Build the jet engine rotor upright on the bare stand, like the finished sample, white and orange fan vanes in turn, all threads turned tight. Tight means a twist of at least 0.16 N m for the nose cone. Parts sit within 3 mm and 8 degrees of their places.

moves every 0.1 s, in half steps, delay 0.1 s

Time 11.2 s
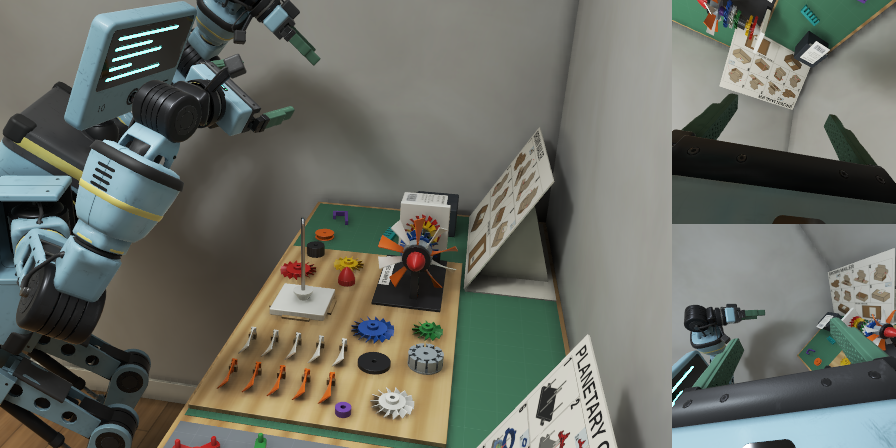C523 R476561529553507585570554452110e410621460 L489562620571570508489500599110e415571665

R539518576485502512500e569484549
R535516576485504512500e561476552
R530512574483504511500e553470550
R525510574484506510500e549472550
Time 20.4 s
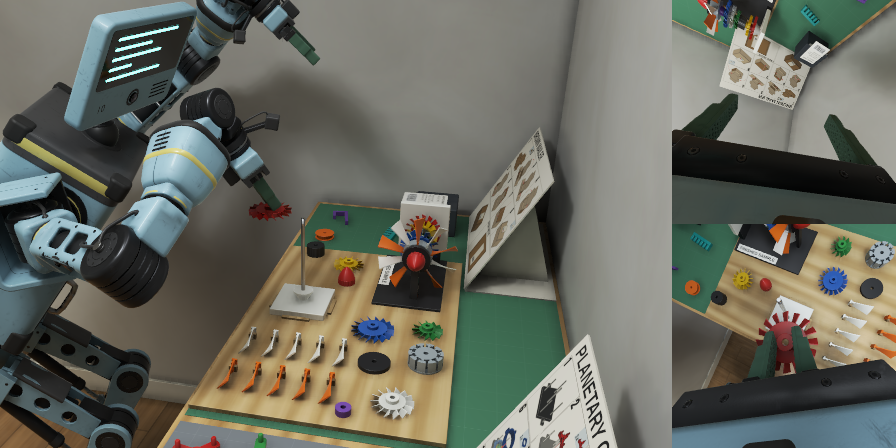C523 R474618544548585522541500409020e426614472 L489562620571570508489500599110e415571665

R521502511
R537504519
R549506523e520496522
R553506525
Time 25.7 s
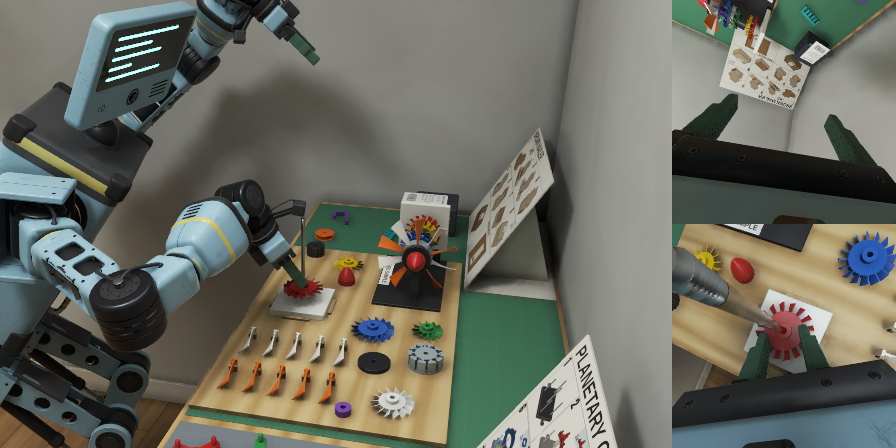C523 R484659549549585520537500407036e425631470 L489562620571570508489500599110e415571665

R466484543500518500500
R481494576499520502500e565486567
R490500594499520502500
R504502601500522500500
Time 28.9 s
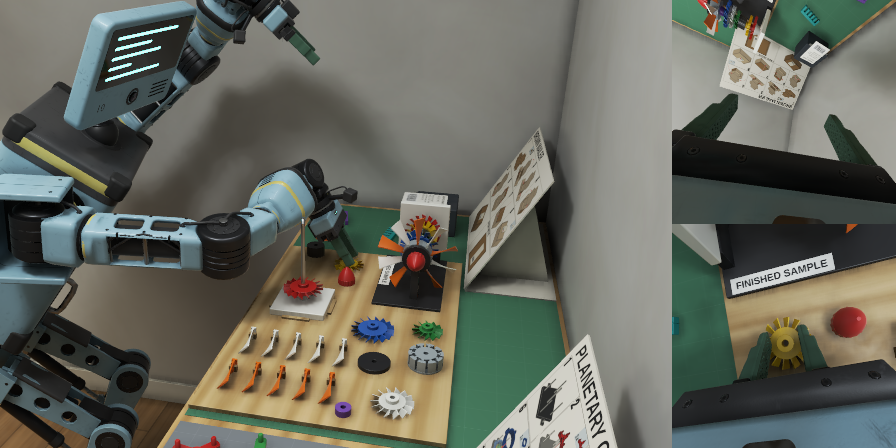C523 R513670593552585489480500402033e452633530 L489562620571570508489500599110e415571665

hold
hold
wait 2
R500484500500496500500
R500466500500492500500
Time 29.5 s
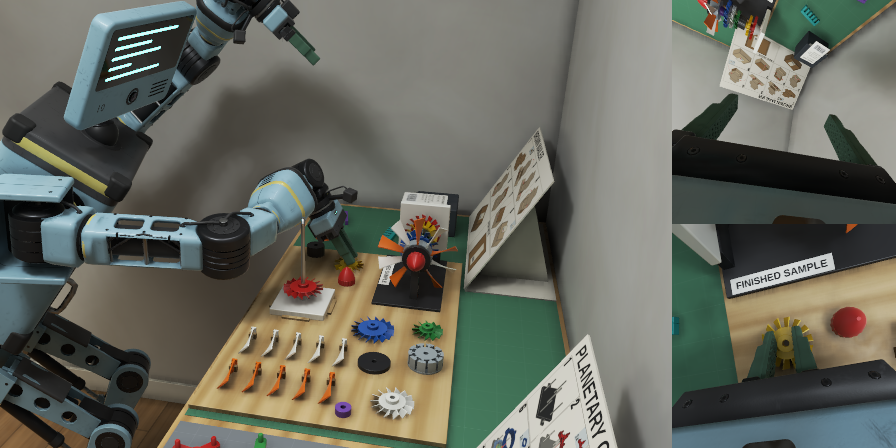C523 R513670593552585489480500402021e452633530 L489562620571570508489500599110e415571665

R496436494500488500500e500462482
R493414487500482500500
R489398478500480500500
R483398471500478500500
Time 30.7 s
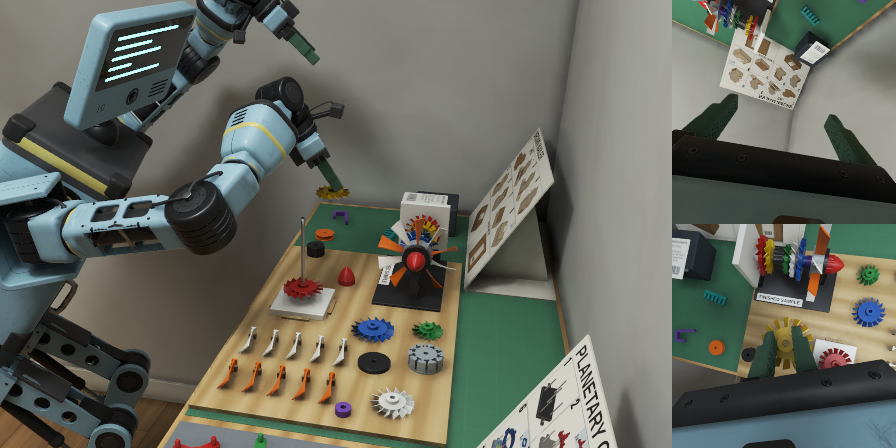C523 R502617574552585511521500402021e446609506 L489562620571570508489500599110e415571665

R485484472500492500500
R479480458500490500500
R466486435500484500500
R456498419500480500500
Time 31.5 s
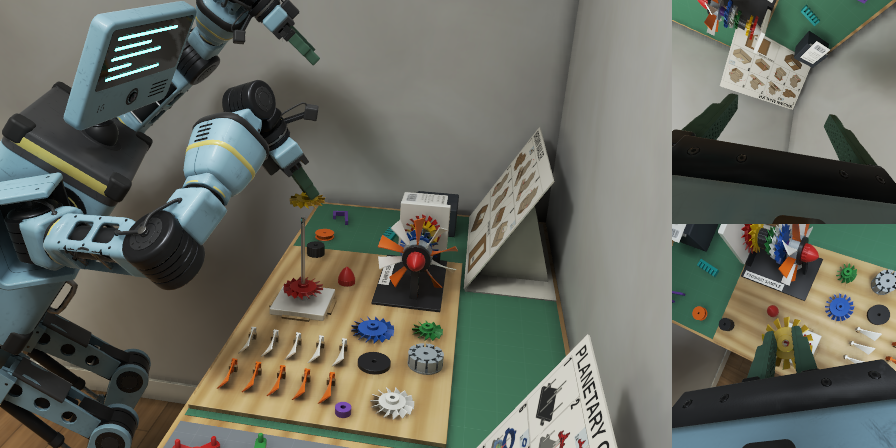C523 R491617552549585521540500408021e436615484 L489562620571570508489500599110e415571665

R497520496
hold
hold
hold
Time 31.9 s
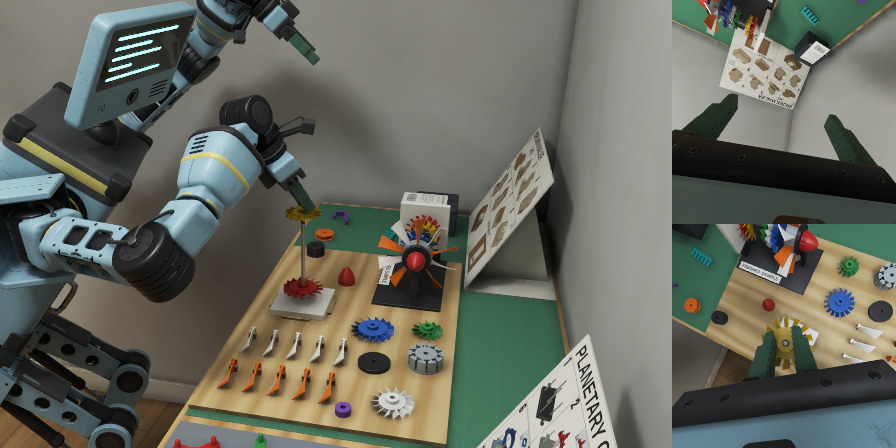C523 R489621551548585522542500409021e434617481 L489562620571570508489500599110e415571665

hold
R501502503
R500506504
R498510504
R499512502
R500512500
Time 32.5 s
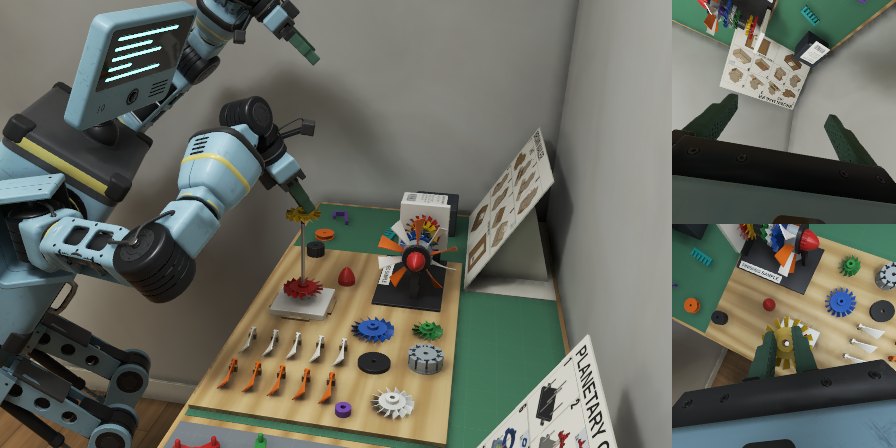C523 R489622551548585522541500409021e434617481 L489562620571570508489500599110e415571665

R500512500
R500512500
R500512500
R500510500
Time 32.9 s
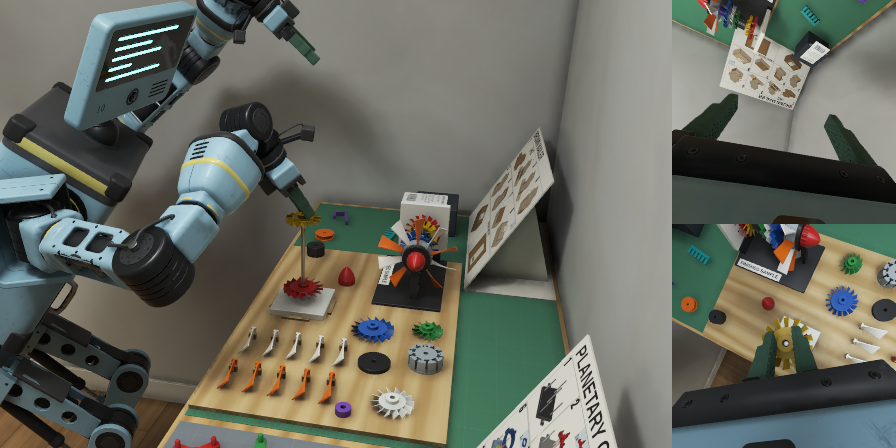C523 R489625551548585522541500409021e434619480 L489562620571570508489500599110e415571665

R500510500
R500510500
hold
hold
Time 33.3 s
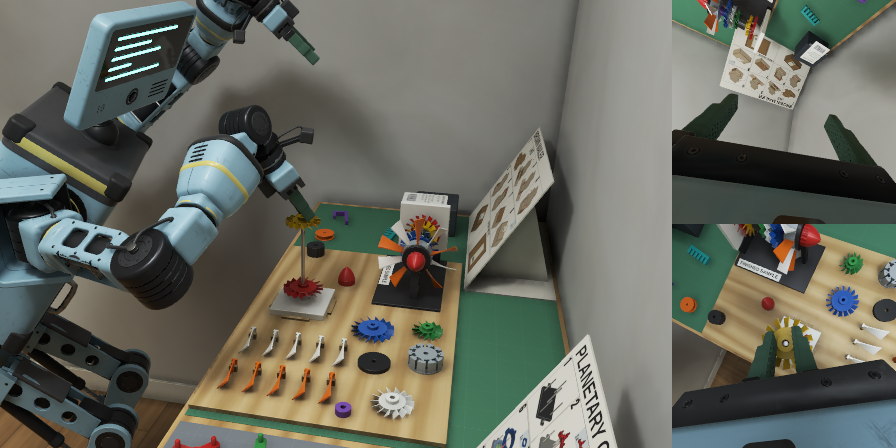C523 R489626551549584522541500409021e433619480 L489562620571570508489500599110e415571665

R500508500
R498506499
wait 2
R500502500
R500504500
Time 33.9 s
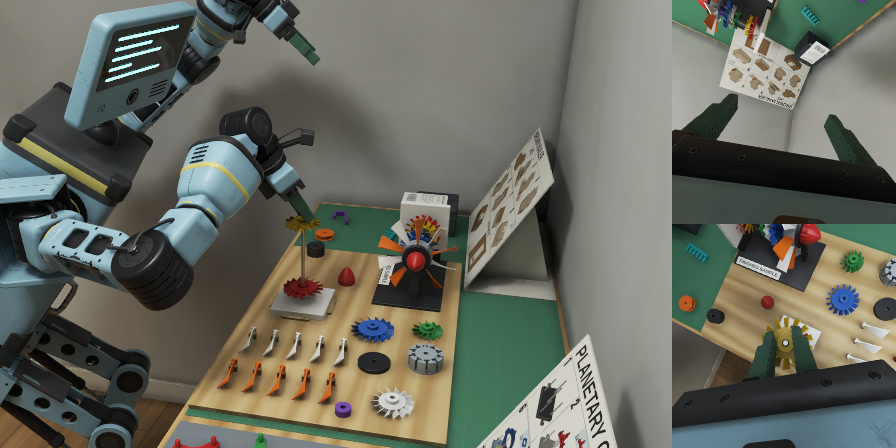C523 R489627551548585522542500409021e433619480 L489562620571570508489500599110e415571665

hold
hold
hold
R500512500
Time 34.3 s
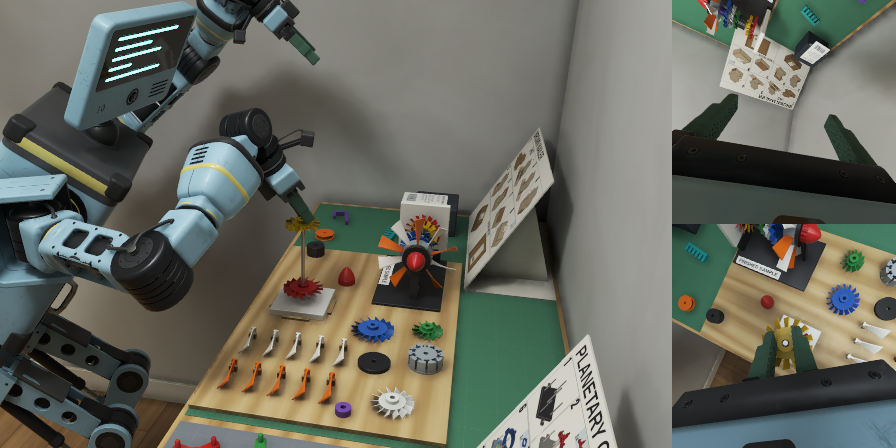C523 R489627551548585522541500409021e433620480 L489562620571570508489500599110e415571665

R500530500
R500556500
R500576500
R502588501
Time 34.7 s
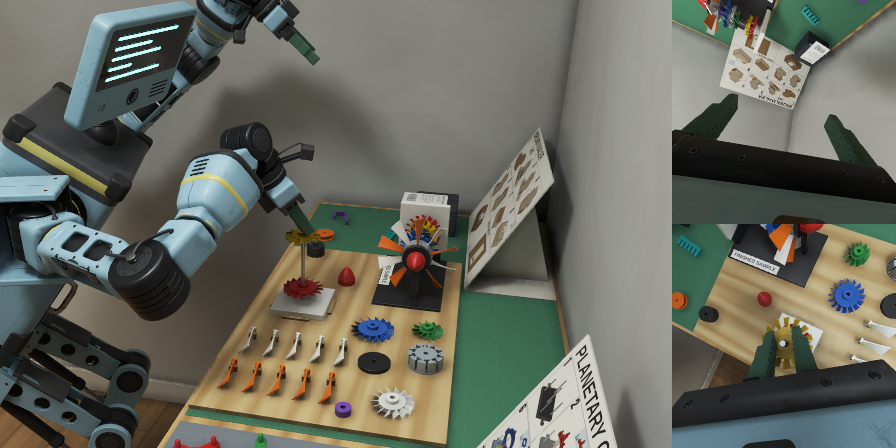C523 R489636551548585522541500409021e432623478 L489562620571570508489500599110e415571665

R502590501e483536480
R500580500
R500566500
R500542500
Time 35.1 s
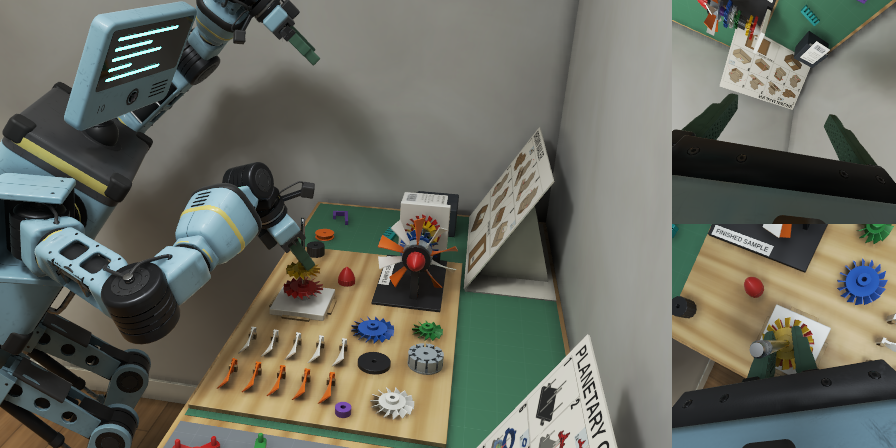C523 R489654551548585522542500409021e429631475 L489562620571570508489500599110e415571665

R500524500500500500515
R500510500
hold
hold
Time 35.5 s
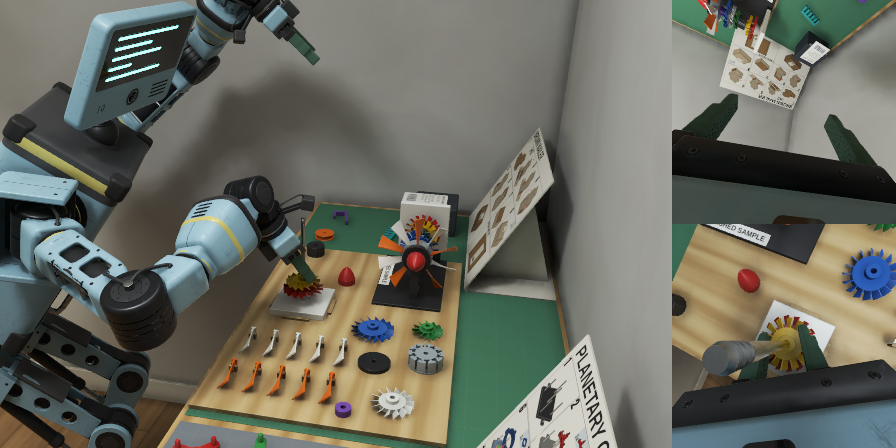C523 R489659551548585522542500409035e428634474 L489562620571570508489500599110e415571665

hold
R500500500
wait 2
R488492494
R472482488
R453470483
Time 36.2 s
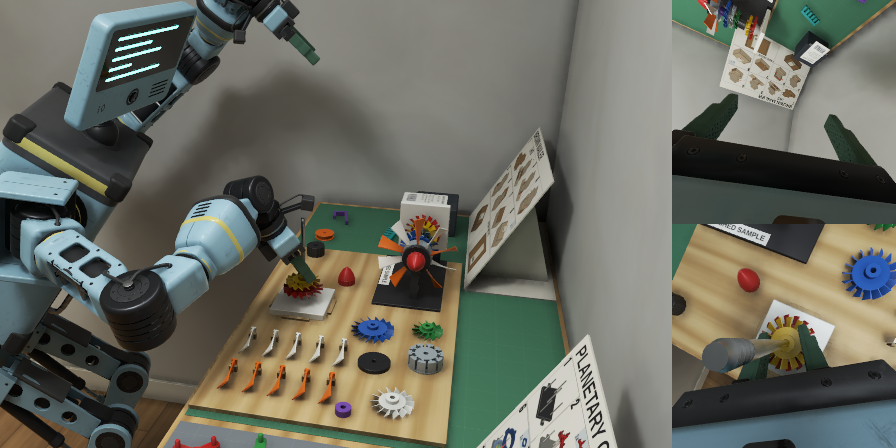C523 R488658551548585522542500409036e428633473 L489562620571570508489500599110e415571665

R437464488500500500524
R435472516
R442488551e526488524
R449498582e550490551
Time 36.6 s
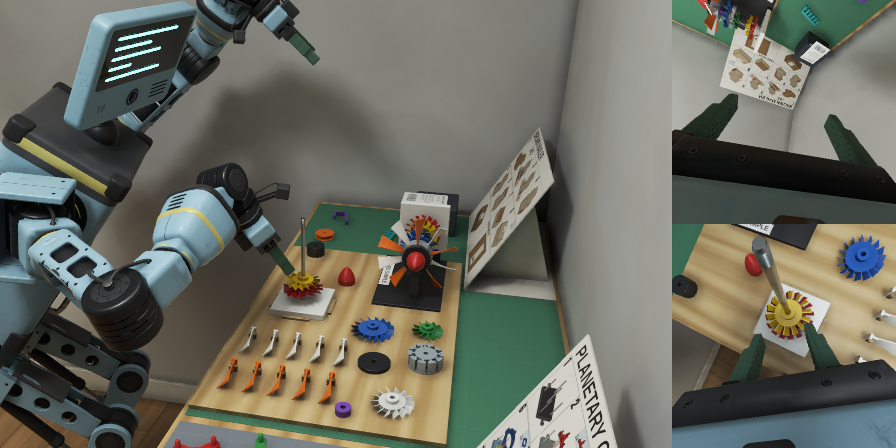C523 R477652550549585522541500409058e424631470 L489562620571570508489500599110e415571665

R458502595e564494569
R474504603e569496585
R489506600e563496595
R501506581e547498580
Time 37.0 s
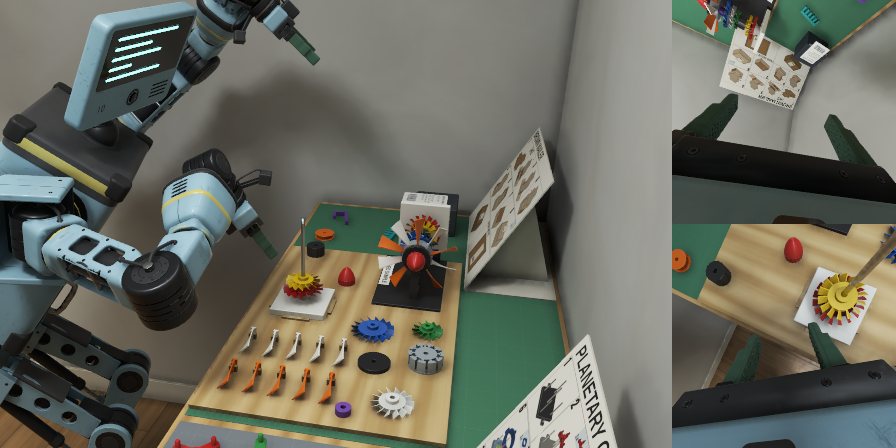C523 R468652569548585522541500409060e437629484 L489562620571570508489500599110e415571665

R506506559e530500556
R509504539
R512504533
R521508551
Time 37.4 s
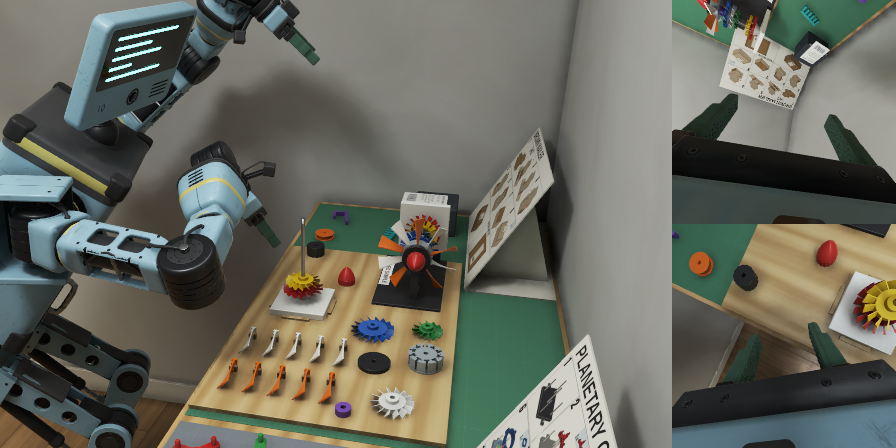C523 R469653583548585522541500409060e445629497 L489562620571570508489500599110e415571665

R537514573
R553520581
R566522577
R574524567
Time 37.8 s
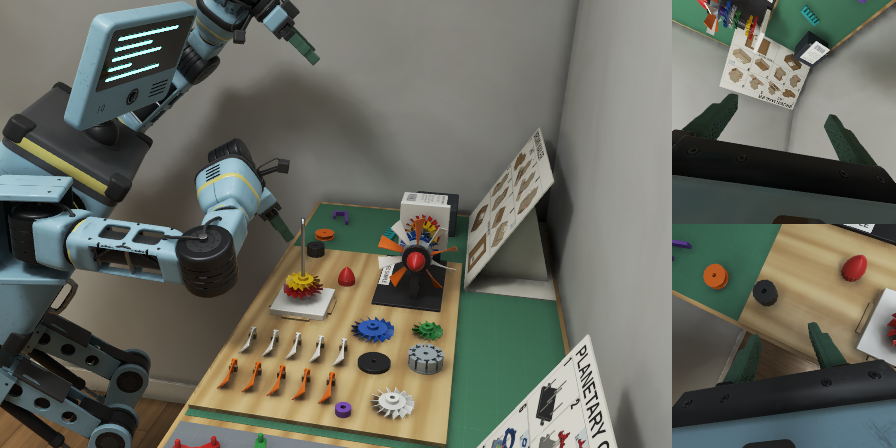C523 R477655597548585522541500409060e449630511 L489562621571570508489500599110e415571665

R575524556
R560520540
R541514525
R520506510503500499500
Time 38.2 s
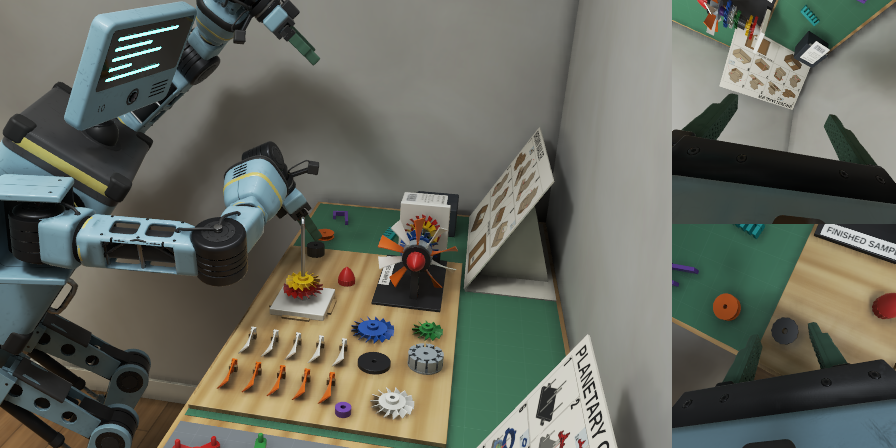C523 R491661609548585521541499409060e451632523 L489562621571570508489500599110e415571665

R505500503
hold
hold
R500512500500500500494
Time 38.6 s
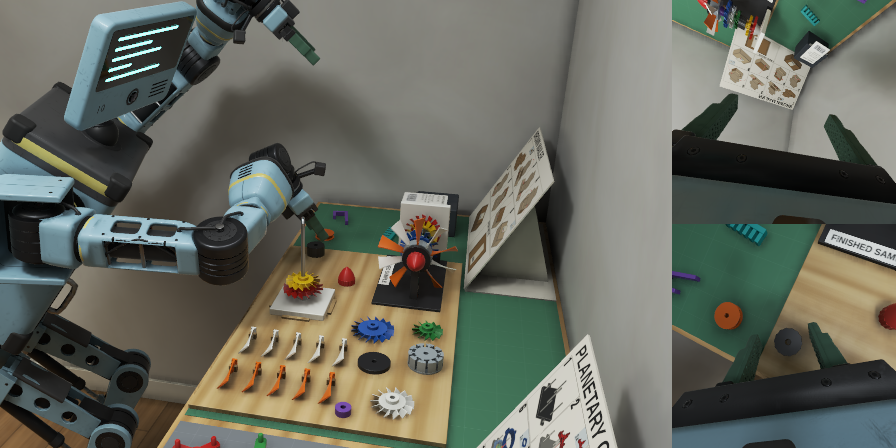C523 R494661610548585522541500409060e451632525 L489562620571570508489500599110e415571665

R501524498
R501532498
R500532500e499510497
R500530500
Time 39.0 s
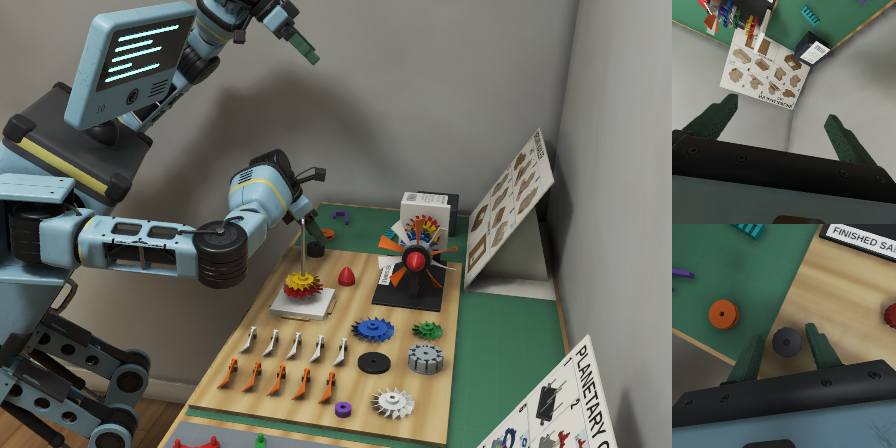C523 R494665610548585522541500409054e451634524 L489562620571570508489500599110e415571665

R500524500
hold
R500504500
R500500500
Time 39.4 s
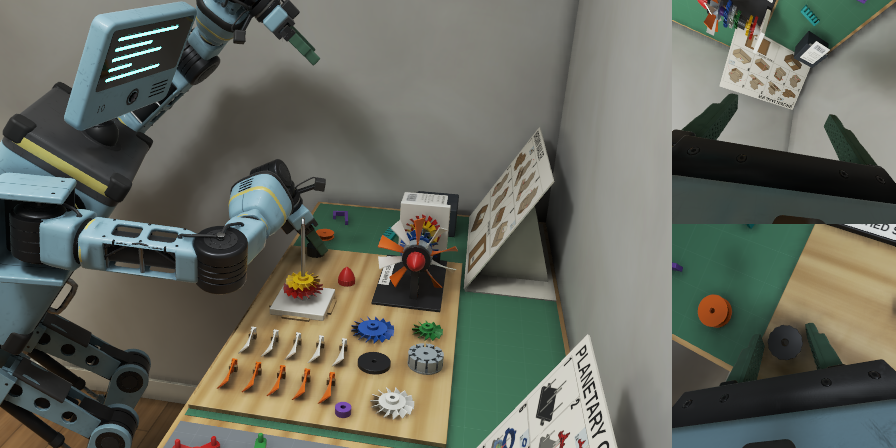C523 R494670610548585522542500409054e451636524 L489562620571570508489500599110e415571665

R500500500500500500460
R501500498500500500460
R501500498500500500460
R500500500500500500460
hold
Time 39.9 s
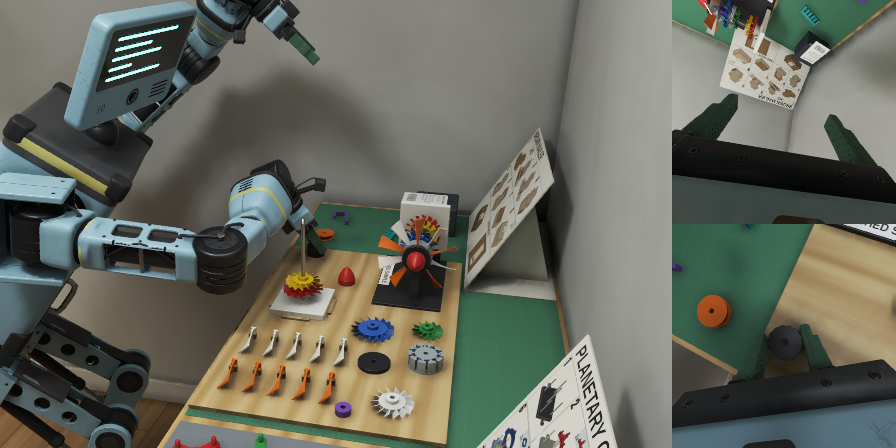C523 R494670610548585522542500409041e451636524 L489562620571570508489500599110e415571665

hold
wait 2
R500484500
R500464500
R499434497
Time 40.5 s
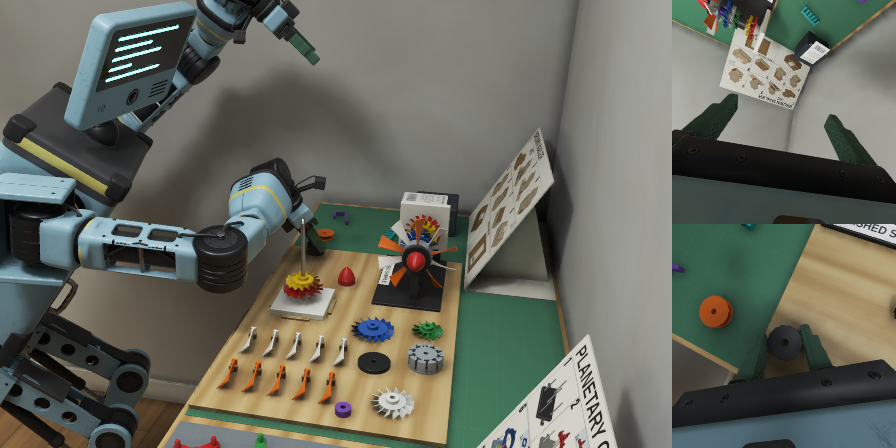C523 R494668610548585522541500409041e451636524 L489562620571570508489500599110e415571665

R500412496
R499398493
R499394493
R499392493
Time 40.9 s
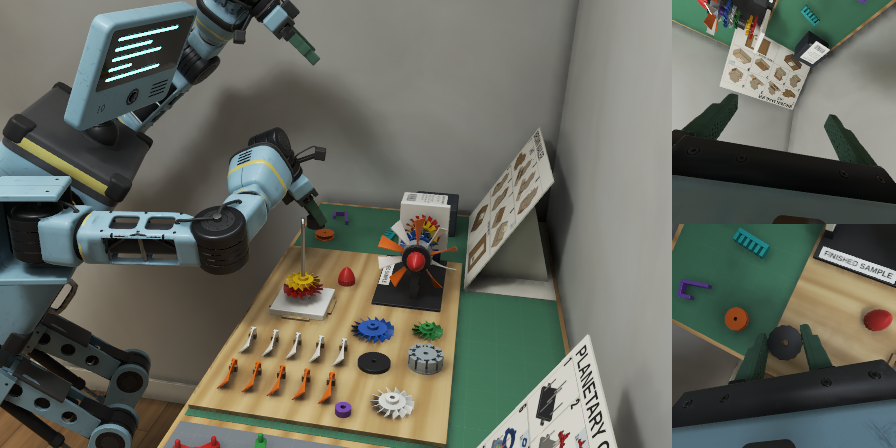C523 R494646609548585522541500409041e451624525 L489562620571570508489500599110e415571665

R498392490
R497396483
R498402470
R498424443
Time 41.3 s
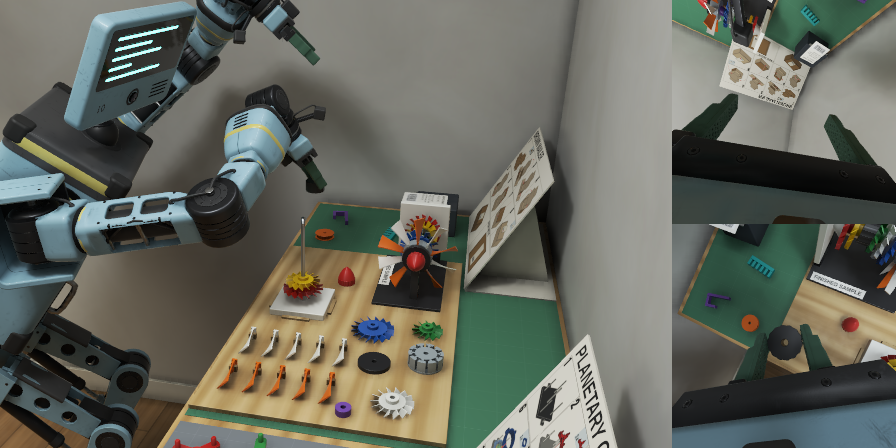C523 R493626606548585522541500409041e451614526 L489562621571570508489500599110e415571665

R495450417
R495476401
R494492393498500499500
R493500391e474508406
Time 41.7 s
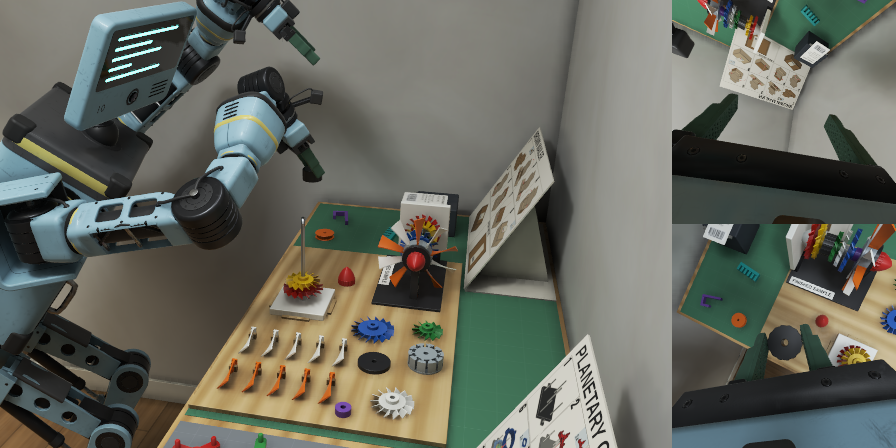C523 R492617588548585522541500409041e448610515 L489562620571570508489500599110e415571665

R493500391e471512408
R492500393e466516413
R493502395
R495504405
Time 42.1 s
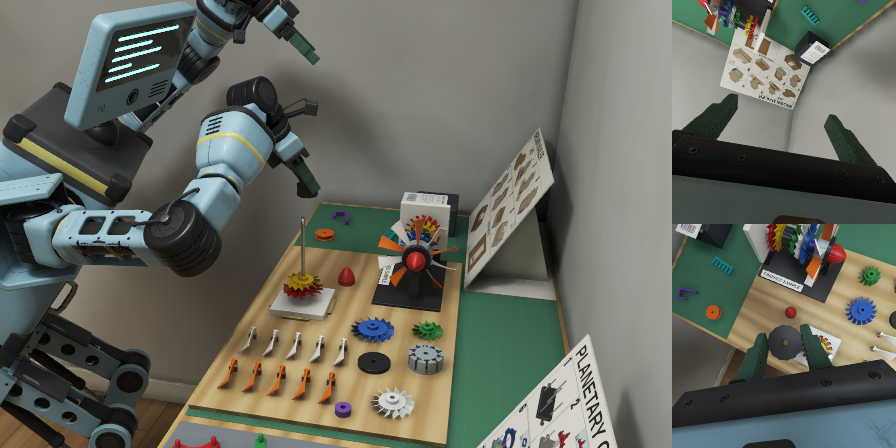C523 R490617565549585522541500409041e442613495 L489562620571570508489500599110e415571665

R495508423
R497516453
R498524481
R501518498
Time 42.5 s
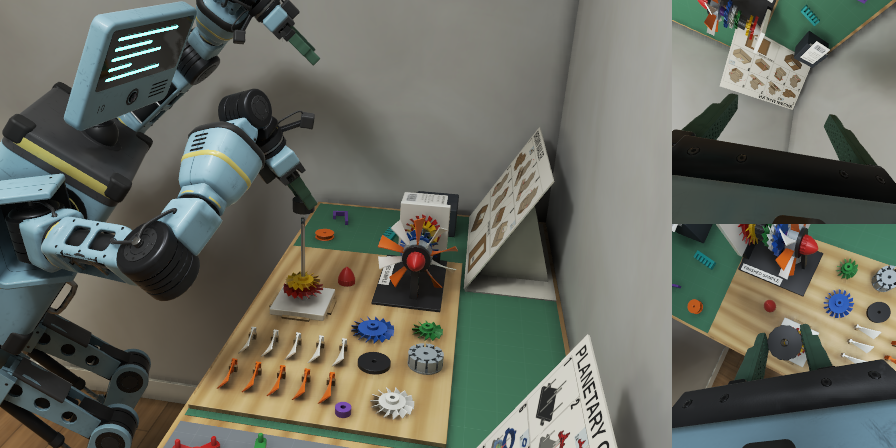C523 R489619551548585522541500409041e435617483 L489562620571570508489500599110e415571665

R502508501
R500500500
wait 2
R497504501
R496506503
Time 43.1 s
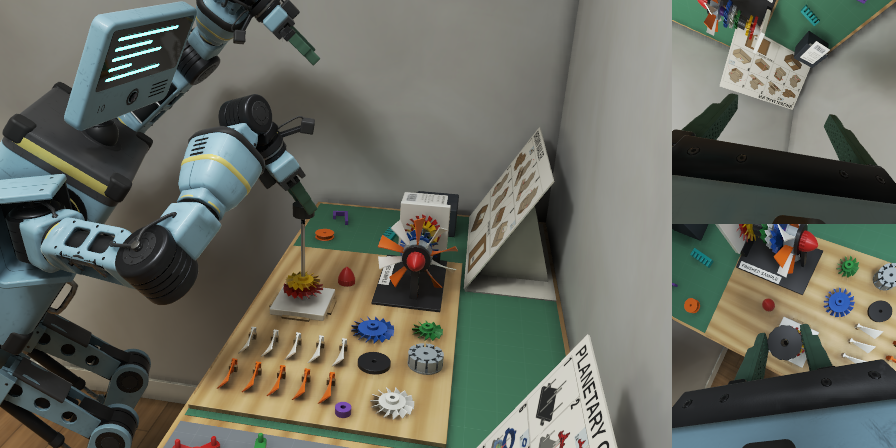C523 R489621551548585522541500409041e435618482 L489562620571570508489500599110e415571665

R497510501
R499512502
R500512500
R500512500
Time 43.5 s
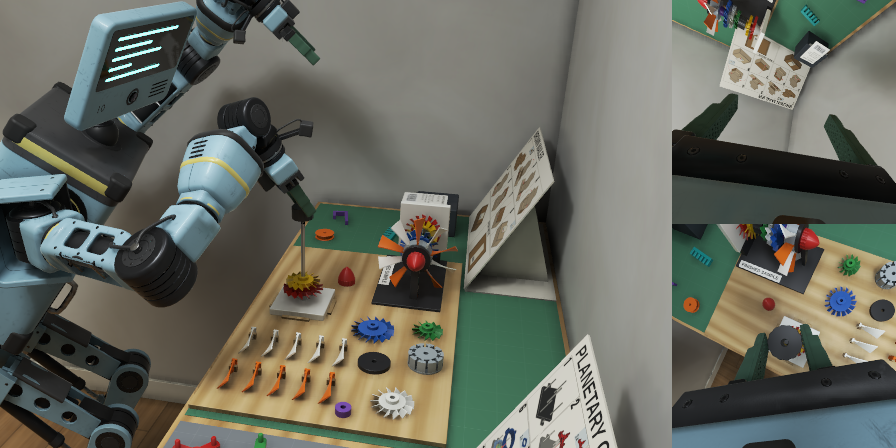C523 R489623551549585522541500409041e434619481 L489562621571570508489500599110e415571665

R500512500
R500512500
R500512500
R498510499
